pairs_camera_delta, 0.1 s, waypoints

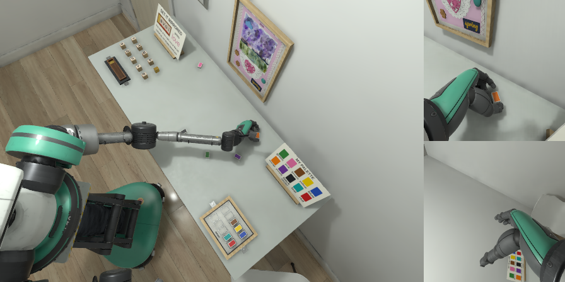R -52 287 367, 76 -65 8, 65 75 -12, 96, tips 15 -12 123, 21 106 124, 4 106 125, -13 107 122, -28 104 102. L 214 -33 1058, 66 33 67, -10 93 -35, 26, tips 15 -19 125, 15 -74 125, 7 -44 74, -10 -40 66, -22 -39 59. Base. Camera 1004, 3 -35 -94

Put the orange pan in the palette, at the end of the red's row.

R: position x=-1 y=+0 z=-1 rotation rx=+0.2 ry=+0.0 rz=+0.1 | L: position x=+0 y=+4 z=+14 rotation rx=+0.0 ry=+0.0 rz=-0.1 grip=+1 thumb thumb_x=+0 thumb_y=+0 thumb_z=+0 middle middle_x=+0 middle_y=+0 middle_z=+0 ring ring_x=+0 ring_y=+0 ring_z=+0 little little_x=+0 little_y=+1 little_z=-1 | base forward=+0 left=+0 turn_left=+0.0
